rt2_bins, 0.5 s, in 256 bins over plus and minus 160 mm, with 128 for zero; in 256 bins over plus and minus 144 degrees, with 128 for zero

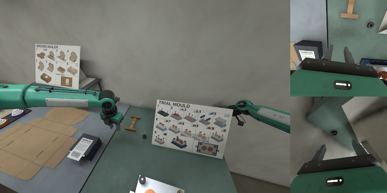R 619 -470 100, 36 52 -77, -82 57 1, 88. L 493 170 156, 0 1 -100, -36 -93 -1, 37. Base. Camera 143 -2 638, 81 -1 -59, -1 -100 0

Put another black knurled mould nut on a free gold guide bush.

0 142 151 100 128 128 128 52 128 128 128 128 128 128 170 128 128 128
